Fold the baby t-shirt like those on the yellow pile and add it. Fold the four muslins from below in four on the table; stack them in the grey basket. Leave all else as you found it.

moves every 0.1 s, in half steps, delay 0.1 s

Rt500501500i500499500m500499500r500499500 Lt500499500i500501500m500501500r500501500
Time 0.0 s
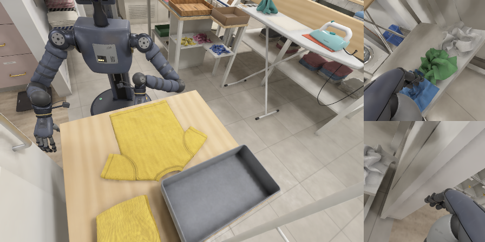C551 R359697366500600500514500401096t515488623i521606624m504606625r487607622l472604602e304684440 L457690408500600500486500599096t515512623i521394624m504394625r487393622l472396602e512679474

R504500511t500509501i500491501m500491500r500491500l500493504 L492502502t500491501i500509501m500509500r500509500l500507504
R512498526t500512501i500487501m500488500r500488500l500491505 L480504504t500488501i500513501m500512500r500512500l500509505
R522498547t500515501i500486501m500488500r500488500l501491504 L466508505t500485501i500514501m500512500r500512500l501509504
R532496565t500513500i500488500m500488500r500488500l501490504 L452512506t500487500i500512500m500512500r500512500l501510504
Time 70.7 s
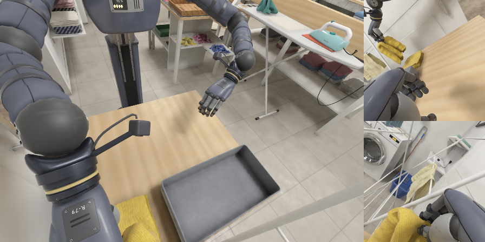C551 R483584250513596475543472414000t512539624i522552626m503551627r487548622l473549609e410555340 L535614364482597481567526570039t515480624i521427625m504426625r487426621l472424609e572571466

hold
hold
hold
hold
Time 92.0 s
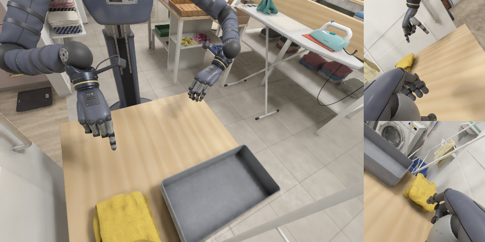C551 R454606326508598484544483412072t515488623i515606624m506544574r490540566l479539560e368589377 L524614386483597481567526570039t515480624i521427625m504426625r487426621l472424609e563571485

B457500500
B470500500
B485500500
hold
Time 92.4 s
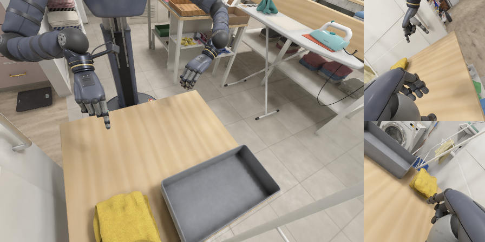C551 R446606341508598484544482412072t515488623i515606624m506544574r490540566l479539560e360589394 L517613401483597480567526570039t515480624i521427625m504426625r487426621l472424609e555571502

hold
hold
hold
hold
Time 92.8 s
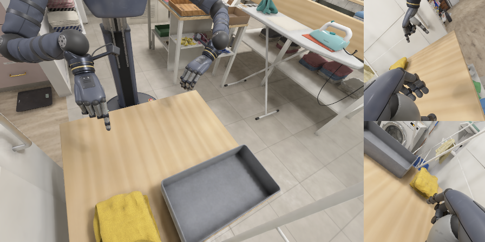C551 R447607340508599485544483412072t515488623i515606624m506544574r490540566l479539560e359589395 L517614400482597481567526570039t515480624i521427625m504426625r487426621l472424609e554571502

Li500499500m500501500
Lt500505502i499493502m500508497r500503499l501501500
Lt500516502i497481502m500521483r501517490l502511498
Lt500526500i495477500m501529462r502531471l506530485
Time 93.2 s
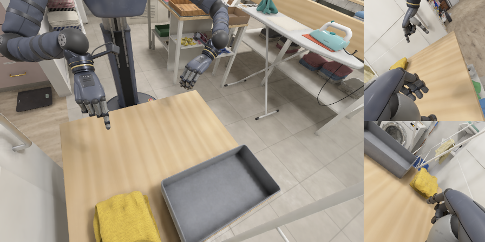C551 R447607340508599485544483412072t515488623i515606624m506544574r490540566l479539560e359589395 L517614400482597481567526570042t515483625i520421627m504432623r487429620l473425609e554571503

Lt501525497i496477496m502519461r502529455l506536464
Lm501507471r502515461l503522457
Li499493498r501503479l501507470
Lt500503499m500500493l500499489
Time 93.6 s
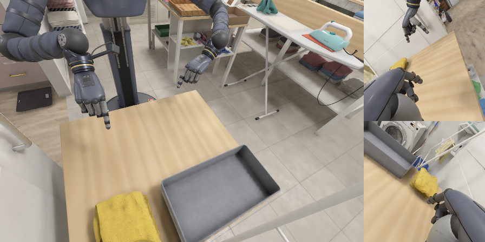C551 R447606340508599485544483412072t515488623i515606624m506544574r490540566l479539560e359589395 L517614400482597481567526570068t515509624i516396624m506456581r490461576l478462574e554571503

Lr500499496l501499496
Lr500499496l500499497
Lr500500498
Lr500500499l500500499
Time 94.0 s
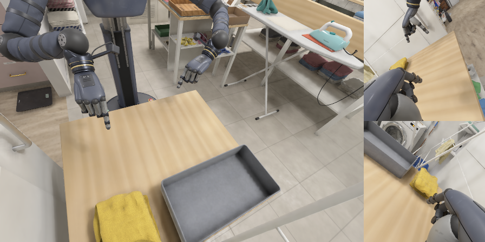C551 R447606340508599485544483412072t515488623i515606624m506544574r490540566l479539560e359589395 L517614400482597481567526570072t515512623i515394624m506456574r490460567l478461560e554571503

hold
Lr500499499
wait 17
R498500511500494500500t500511502i500495502 L495500507502498500500t500489502i500505502
R495502524500486502500t500518502i500488502 L493500514502498498500t500482502i500512502
R491504537502478502500 L486502521503496495500i500511501
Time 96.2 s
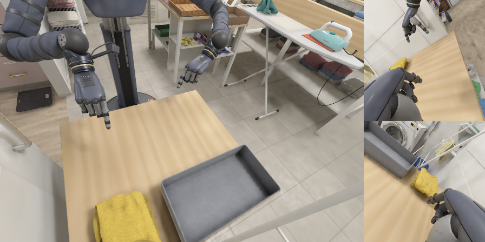C551 R447607341508599485546483413069t515490623i515605624m506544574r490540566l479539560e359589395 L517614401483597481566526570069t515510623i515395624m506456574r490460566l479461560e554571503

R489508547502472502500t500511500i500488500 L481504526505494495500t500489500i500512500
R489512553503468504500t500511500i500489500 L479506529507494496500t500489500i500511500
R489516555503468504500t500513500i500489500 L480510531507494496500t500487500i500512500
R489520555503468504500t500512500i500489500 L480512531507494494500t500488500i500511500
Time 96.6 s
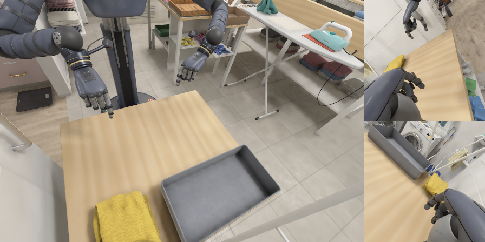C551 R444608350509599488562485423042t515509625i515588626m506544574r490540566l479539560e351588397 L514615406486598484564521574042t515491625i515412626m506456574r490460566l479461560e555569506

R489524555504468501500t500509500i499489500 L478514531505494495500t500491500i500511500
R487526558504470501500t500502500i499490500 L478516531505494495500t500498499i500504499
R488526560503470504500t500502500i500494500 L478516533507494494500t501485497i501517497m500500498r500500498l500500498
R488528562503468504500t500503499i500496499 L478516533507494494500t500499500i500503500m501500500r499500500l501500500
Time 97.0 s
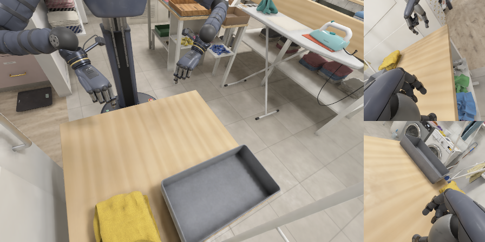C551 R442613363509599492578488439023t515521625i515575626m506544574r490540566l479539560e342586401 L509618413491599488562515577024t515479625i516425625m506456574r490460566l479461560e556567510

R488530562505468503500t501512498i502489498m500500498r500500498l500501498 L476520533505492495500t501486497i501515497m500500499r500500499l500500499
R487532564503474504500t500501500i500499500m500500501r500500499l500501500 L474522534505492497500t499505501i499496501m500500501r500500501l500500501
R485534568503478504500m500500501r500500501 L475524538505492497500i499495501m500500501
R482540579503482505500r500500501 L472532543505490497500
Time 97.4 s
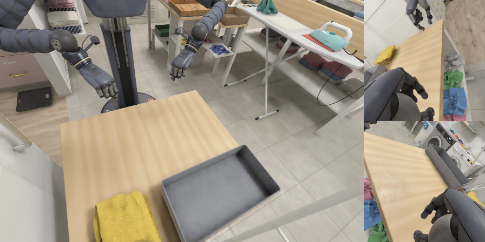C551 R440619374508600495589491456013t515527624i516567625m506543573r490540565l478539559e335584404 L505622419495599491558510581008t516469623i516437624m506456573r490460565l479461559e555567514

R479546586503486505500 L469540547505488497500
R479552588503488505500 L469546547507486496500
R482558581503488505500 L470550543507486496500t500501500
R491562565502486508500 L476556532505488497500
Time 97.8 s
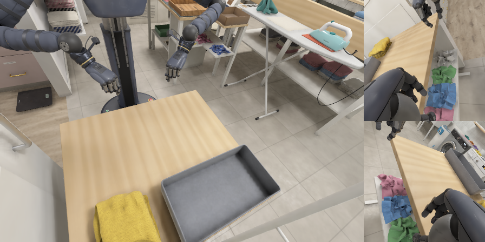C551 R435629394504600498595495468019t515523625i515571625m506543574r490540566l478540560e330585410 L498630430498600496550504586020t515477624i515429625m506456574r490460566l478461559e553570519

R499564547501488506500 L482560520505488497500
R510570529503498504500 L487566509504486497500
R515574515502508502500 L492570500502484498500
R518580509500512500500 L495576497500484500500
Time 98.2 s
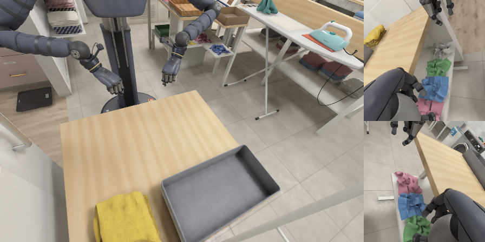C551 R434643405500600500597500475019t515523625i515571625m506543574r490540566l478540560e331590416 L494643435500600500542500591020t515477624i515429625m506456574r490460566l478461559e549578521

R520584506500514500500 L495584495498484500500
R522590506500514500500 L495592495500484498500
R519590504498514500500 L496592493500484498500
R515576503498510500500 L497576495500486500500e465540497
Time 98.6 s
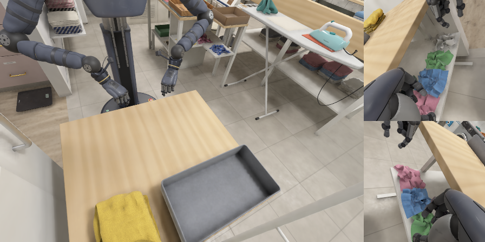C551 R438662407500600500594500466019t515523625i515571625m506543574r490540566l478540560e337600424 L493661434500600500530500595020t515478624i515429625m506456574r490460566l478461559e541589522

R511554502500506500500 L497554496500490500500
R506528501500504498500 L499528496
hold
L500500500
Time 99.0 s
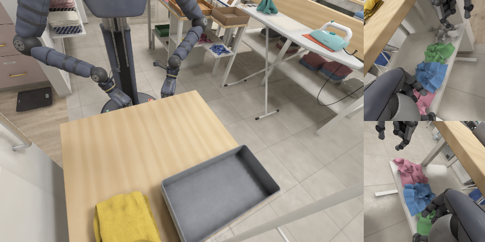C551 R441674407500600500592500460019t515523625i515571625m506543574r490540566l478540560e342605429 L492674433500600500523500597020t515478624i515429625m506456574r490460566l478461559e535595521

R500498498
hold
hold
R500498498
L502498498
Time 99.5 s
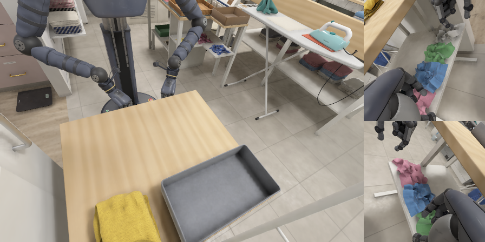C551 R441674407501600500592499460019t515523625i515571625m506543574r490540566l478540560e342605430 L492674433500600500523500597020t515478624i515429625m506456574r490460566l478461559e535595521

R500500498
hold
hold
hold
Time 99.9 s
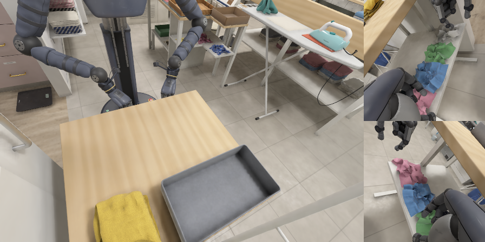C551 R441674407501600500592499460019t515523625i515571625m506543574r490540566l478540560e342605429 L493674432500600500523500597020t515478624i515429625m506456574r490460566l478461559e535595521

R500502500 L500504502
R500514500e501510494 L500514502e498514502
R500530500e501528494 L498530500e500530502
R500542500e502542498 L500542500e500542500
R500552502e502546502 L500552498e498546498
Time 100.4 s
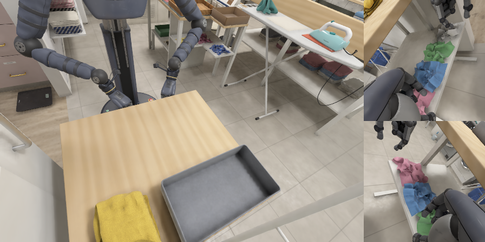C551 R441677407500600500592499460019t515523625i515571625m506543574r490540566l478540560e342608429 L492677433500600500523500597020t515478624i515429625m506456574r490460566l478461559e534598521

R500550502e502544502 L500550500e498546498
R500546500e502544500 L500546500e498544500
R500542500e500542500 L500540500e500542502
R500542500e500542500 L500542500e500542500
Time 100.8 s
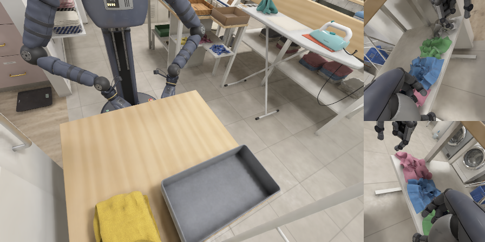C551 R441688407501600500592499460019t515523625i515571625m506543574r490540566l478540560e342618429 L493688433500600500523500597020t515478624i515429625m506456574r490460566l478461559e534608521

R500540500e500542500 L500540500e500540500
R500540500e500542500 L500540500e500540500
R500538500e500542500 L500538500e500540500
R500532500e498540498 L500532500e504538501
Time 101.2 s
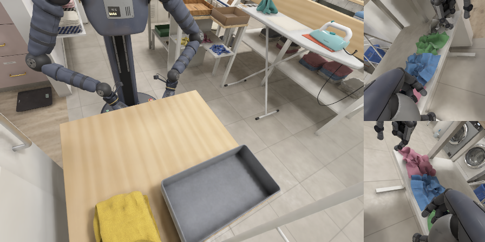C551 R441696407501600500592499460019t515523625i515571625m506543574r490540566l478540560e342627429 L492696433500600500523500597020t515478624i515429625m506456574r490460566l478461559e534617521

R500518500e497528496 L500518500e504526501
L500506500
hold
hold
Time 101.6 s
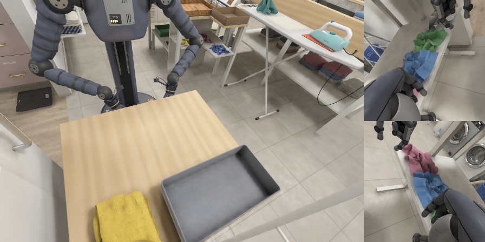C551 R441701407501600500592499460019t515523625i515571625m506543574r490540566l478540560e342632428 L493701432500600500523500597020t515478624i515429625m506456574r490460566l478461559e535623521

hold
R512504487t500502500i500499500
R527508472500498500500t500507499i500495499m500500499r500500499l501500499
R544514454t500502500i500498500m500500499r500501500l501500500
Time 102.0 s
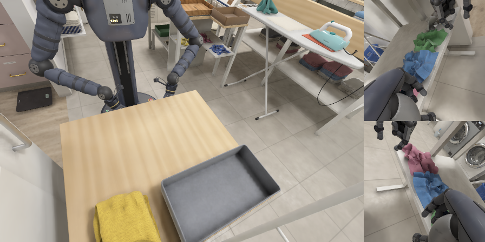C551 R442701406500600500592499460019t515523625i515571625m506543574r490540566l478540560e343632428 L492701433500600500523500597020t515478624i515429625m506456574r490460566l478461559e535623521

R552522446500496498500t500505499i500495499r500500499l500500499
R554528446t500499500i499500500m500500501r500500501l500499500
R551534451500496498500
R550538455500496498500
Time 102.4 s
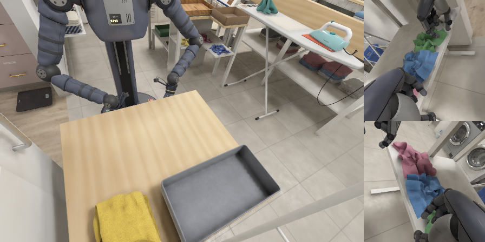C551 R452706395501600500593499462012t515528624i515566625m506543574r490540566l479539559e354634421 L492701433500600500523500597020t515478624i515429625m506456574r490460566l478461559e535623521

R547542460497496496500i500501500
R544548464497496496500t500499500
R539554470
R530546477500498498500
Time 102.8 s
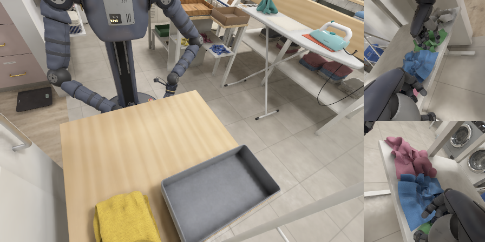C551 R463715387503600499594497466015t515526624i515568625m506543574r490540567l479539560e369635415 L492701433500600500523500597020t515478624i515429625m506456574r490460566l478461559e535623521

R520534488
R509518494
hold
hold
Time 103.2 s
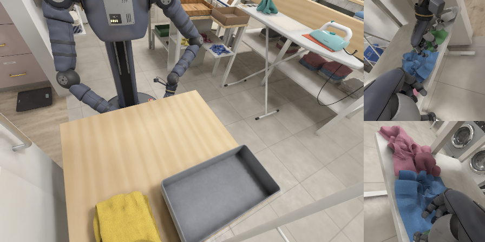C551 R467723383504600499594496466015t515525624i515568625m506543574r490540567l479539560e378635413 L492701433500600500523500597020t515478624i515429625m506456574r490460566l478461559e535623521

hold
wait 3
R498502502
hold
hold
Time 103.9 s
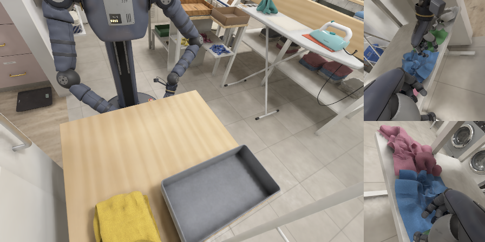C551 R467723383504600499594496466015t515525624i515568625m506543574r490540567l479539560e378635414 L492701433500600500523500597020t515478624i515429625m506456574r490460566l478461559e535623521

hold
R500502500
R500504500
R500508500
R498512500
R498514500
